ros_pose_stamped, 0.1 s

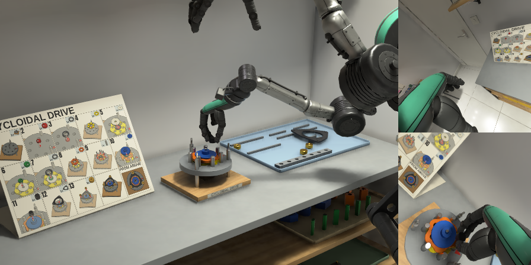R 538 -336 943, 1 0 -100, 77 -64 1, 12, tips 15 32 124, 24 60 125, 6 58 125, -10 42 56, -22 42 51. L 540 188 1365, 0 1 -100, -100 0 0, 96, tips 15 12 123, 21 -106 124, 4 -106 125, -13 -107 122, -28 -104 102. Base. Camera 624 1385 1572, -2 -94 -34, -100 3 0
right_pose: {position: {x: 0.5379, y: -0.3356, z: 0.9426}, orientation: {x: 0.904, y: 0.427, z: 0.002, w: 0.003}}
right_gripper: {position: 0.0117}
right_thumb: {thumb_x: 0.0153, thumb_y: 0.0322, thumb_z: 0.1245}
right_index: {index_x: 0.0240, index_y: 0.0597, index_z: 0.1254}
right_middle: {middle_x: 0.0062, middle_y: 0.0581, middle_z: 0.1254}
right_ring: {ring_x: -0.0099, ring_y: 0.0421, ring_z: 0.0560}
right_little: {little_x: -0.0218, little_y: 0.0417, little_z: 0.0510}
left_pose: {position: {x: 0.5404, y: 0.1881, z: 1.3654}, orientation: {x: -0.707, y: 0.707, z: 0.002, w: 0.002}}
left_gripper: {position: 0.0960}
left_thumb: {thumb_x: 0.0151, thumb_y: 0.0120, thumb_z: 0.1231}
left_index: {index_x: 0.0211, index_y: -0.1057, index_z: 0.1242}
left_middle: {middle_x: 0.0040, middle_y: -0.1062, middle_z: 0.1253}
left_ring: {ring_x: -0.0125, ring_y: -0.1069, ring_z: 0.1215}
left_little: {little_x: -0.0281, little_y: -0.1044, little_z: 0.1022}
base: {forward: 0.0000, left: 0.0000, turn_left: 0.000}

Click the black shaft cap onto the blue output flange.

right_pose: {position: {x: 0.5556, y: -0.3190, z: 0.9392}, orientation: {x: 0.903, y: 0.430, z: 0.004, w: 0.003}}
right_gripper: {position: 0.0000}
right_thumb: {thumb_x: 0.0153, thumb_y: 0.0462, thumb_z: 0.1195}
right_index: {index_x: 0.0227, index_y: 0.0530, index_z: 0.1233}
right_middle: {middle_x: 0.0056, middle_y: 0.0507, middle_z: 0.1222}
right_ring: {ring_x: -0.0100, ring_y: 0.0423, ring_z: 0.0558}
right_little: {little_x: -0.0214, little_y: 0.0417, little_z: 0.0510}
left_pose: {position: {x: 0.5402, y: 0.1878, z: 1.3656}, orientation: {x: -0.707, y: 0.707, z: 0.002, w: 0.002}}
base: {forward: 0.0000, left: -0.0001, turn_left: 0.000}
